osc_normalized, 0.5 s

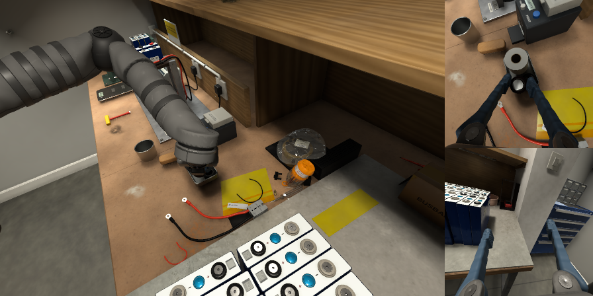R 306 -609 1008, 99 -5 -14, 1 -92 39, 124. L 478 313 868, -3 57 -82, 95 -24 -20, 36. Camera 471 -176 1359, 14 73 -67, 95 -30 -13

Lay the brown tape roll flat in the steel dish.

[0.000, 0.000, 0.000, 0.000, 0.000, 0.000, -1.00, -0.047, 0.031, -0.046, 0.015, -0.003, 0.060, 0.55]
